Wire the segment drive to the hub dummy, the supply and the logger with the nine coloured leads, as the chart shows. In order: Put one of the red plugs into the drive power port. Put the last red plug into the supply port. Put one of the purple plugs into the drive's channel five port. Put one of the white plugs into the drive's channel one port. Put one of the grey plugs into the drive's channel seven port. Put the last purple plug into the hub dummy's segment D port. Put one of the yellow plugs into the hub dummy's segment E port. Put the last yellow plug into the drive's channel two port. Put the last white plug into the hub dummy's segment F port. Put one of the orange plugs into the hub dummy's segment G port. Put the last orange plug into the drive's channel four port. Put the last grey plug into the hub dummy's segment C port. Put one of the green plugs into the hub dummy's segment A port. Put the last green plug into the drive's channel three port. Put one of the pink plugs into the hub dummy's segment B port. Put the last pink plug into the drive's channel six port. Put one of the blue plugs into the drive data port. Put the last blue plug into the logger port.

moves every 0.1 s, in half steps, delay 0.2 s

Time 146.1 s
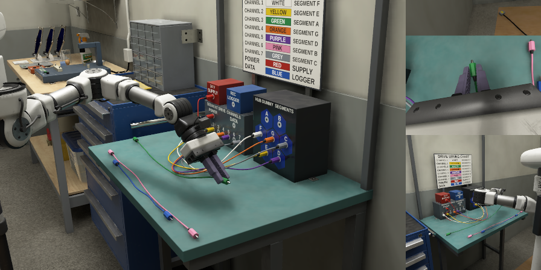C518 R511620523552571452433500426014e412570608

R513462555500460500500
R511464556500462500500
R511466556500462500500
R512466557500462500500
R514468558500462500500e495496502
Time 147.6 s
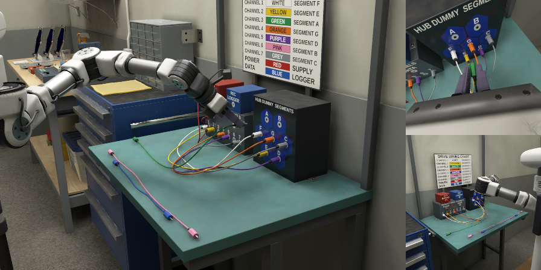C518 R529597571566571524534499406014e413553603

R539508530501482498500
R519504516
R506500505
R500500500500500500500
hold
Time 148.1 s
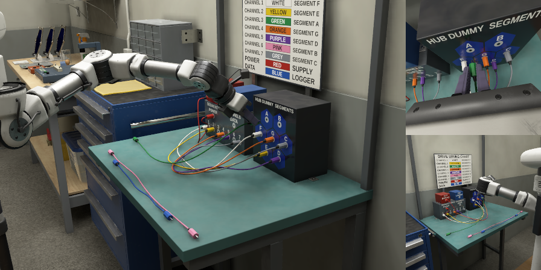C518 R537599578563570533547500412014e420554599

R503500499
R511500505500498500500
R519500511501498498500
R521500512
R518500509
R516500508
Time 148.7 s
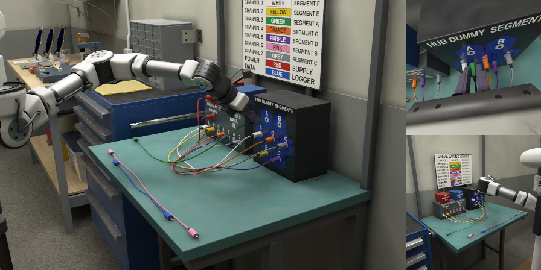C518 R540599579563570534548500412014e422555598

R514500507
R513500506
R514498509
R517498511
R519498511
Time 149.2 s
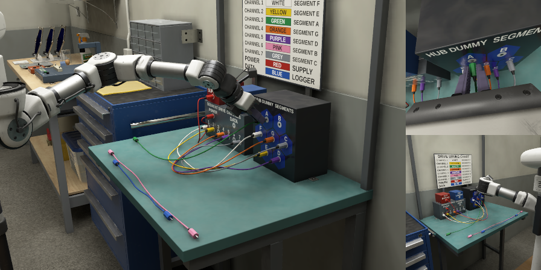C518 R543599581562570534548500412014e424556597

hold
hold
R504498502
R500498500
R498498499
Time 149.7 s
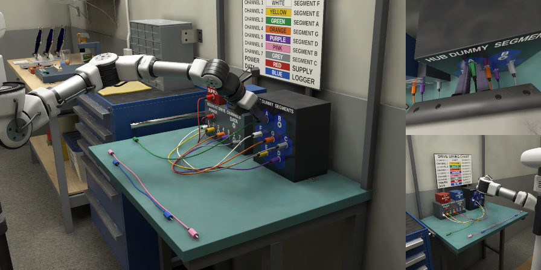C518 R545599582562571534548500412014e425557596

hold
hold
R498498499501498498510
R498498499501498498509
hold
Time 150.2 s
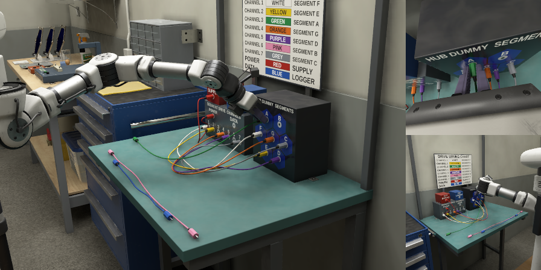C518 R545599582563570534548500412014e425557596

hold
hold
hold
R491492496
R477478489499500502500
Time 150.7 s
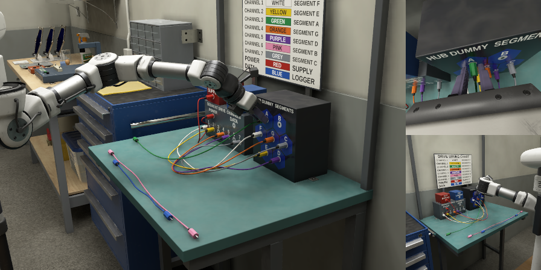C518 R545599581563570535549500413023e425556596

R451468487499496502500
R422466496499486502500
R403474513499478502500e448488530
R396488532499470502500e446500534
R399502549499464502500
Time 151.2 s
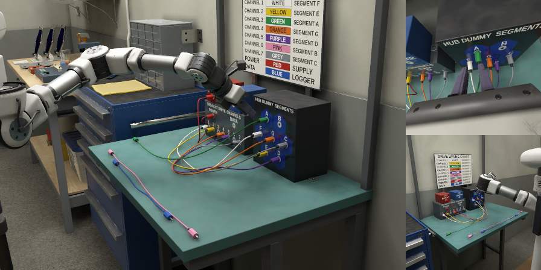C518 R532592580560570538554500416023e419551599

R403510562499462502500
R407518568499462502500
R411522575499462502500
R413524578502462501500
R415526579502462501500
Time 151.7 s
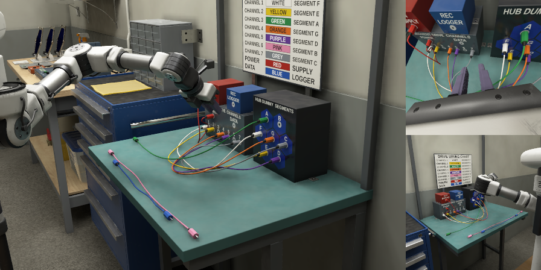C518 R506593594545571555578499437023e403550607

R417526580499464502500
R420528579499464502500
R420528579500464500500
R420528579500464500500
R420528579500464500500
